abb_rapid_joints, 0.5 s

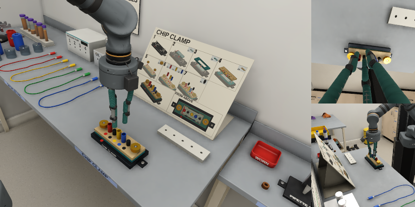R joints -3 81 31 95 -18 65 98, 293 -368 80, 0 1 -100, -25 -97 -1, 26. Torso joints 695. Base. Camera -195 -233 502, 72 -39 -57, -40 -91 10
MoveAbsJ [-2.6,81.2,30.6,94.9,-17.5,64.6,98.2], vmax, fine, tool0;
g_MoveTo 26.4;
Set_torso [695.2];
Set_base [0.0,0.0,0.0];

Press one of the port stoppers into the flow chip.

MoveAbsJ [-5.6,84.1,34.1,94.1,-16.5,61.2,99.3], vmax, fine, tool0;
